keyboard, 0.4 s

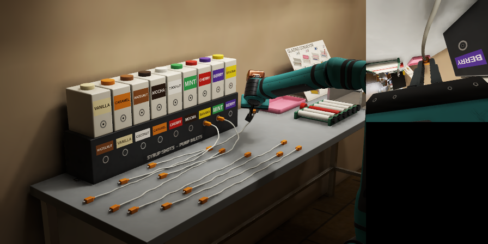R 293 592 2059, 10 57 82, -99 -5 15, 14. Camera 700, 0 30 95, 100 2 0

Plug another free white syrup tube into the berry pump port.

> a6 f1 s3 q16 l1 x6
